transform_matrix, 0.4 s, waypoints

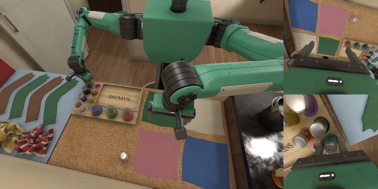R 268 -547 47, 0 0 -100, -35 -94 -1, 45. L 578 3 375, 0 0 -100, 0 -100 0, 110. Base. Camera 762 -43 817, -51 -12 -85, -18 98 -3
right matrix: 0.937 -0.350 0.005 0.268 -0.350 -0.937 0.005 -0.547 0.003 -0.006 -1.000 0.047; gripper: 0.045
left matrix: 1.000 0.001 -0.002 0.578 0.001 -1.000 0.002 0.003 -0.002 -0.002 -1.000 0.375; gripper: 0.110
base: 0.000 0.000 0.000

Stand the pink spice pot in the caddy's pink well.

right matrix: 0.936 -0.351 0.001 0.268 -0.351 -0.936 -0.001 -0.548 0.001 0.001 -1.000 0.050; gripper: 0.050
left matrix: 1.000 0.001 -0.002 0.578 0.001 -1.000 0.001 0.003 -0.002 -0.001 -1.000 0.374
